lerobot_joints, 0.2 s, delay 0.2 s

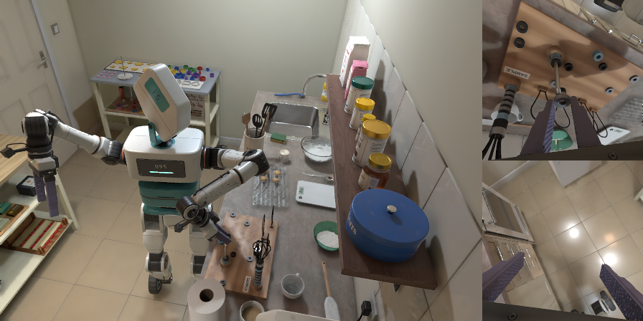R joints 154 40 -120 79 -58 97 -103, 487 -281 409, 34 0 -94, -66 -71 -25, 128. L joints 128 33 -122 97 114 -110 -12, 403 295 188, -24 48 -84, -90 -44 0, 26. Torso joints 386. Base. Camera 1213 342 1193, -79 0 -61, -3 100 4
{"right_j1.pos": 153.8, "right_j2.pos": 39.5, "right_j3.pos": -120.2, "right_j4.pos": 78.9, "right_j5.pos": -58.3, "right_j6.pos": 96.6, "right_j7.pos": -102.5, "right_grip.pos": 100, "left_j1.pos": 127.7, "left_j2.pos": 32.7, "left_j3.pos": -122.2, "left_j4.pos": 97.0, "left_j5.pos": 113.9, "left_j6.pos": -110.1, "left_j7.pos": -12.2, "left_grip.pos": 20, "t1.pos": 385.7, "forward.pos": 0.0, "left.pos": 0.0, "turn_left.pos": 0.0}

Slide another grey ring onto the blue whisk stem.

{"right_j1.pos": 153.7, "right_j2.pos": 39.5, "right_j3.pos": -120.2, "right_j4.pos": 78.9, "right_j5.pos": -58.3, "right_j6.pos": 96.6, "right_j7.pos": -102.5, "right_grip.pos": 100, "left_j1.pos": 127.5, "left_j2.pos": 32.2, "left_j3.pos": -122.1, "left_j4.pos": 96.6, "left_j5.pos": 112.7, "left_j6.pos": -109.7, "left_j7.pos": -13.9, "left_grip.pos": 18, "t1.pos": 385.8, "forward.pos": 0.0, "left.pos": 0.1, "turn_left.pos": 0.0}
